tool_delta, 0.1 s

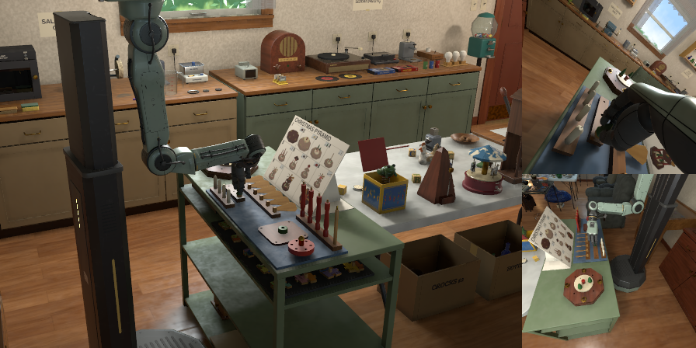R -75 903 2066, -3 99 11, -26 -11 96, 9, tips 19 39 149, 31 66 150, 8 68 150, -13 48 80. Base. Camera 1772, 0 38 92, 100 -1 0

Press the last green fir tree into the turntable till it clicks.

R500500498500500500491t502521493i498490497m499493496r500500496
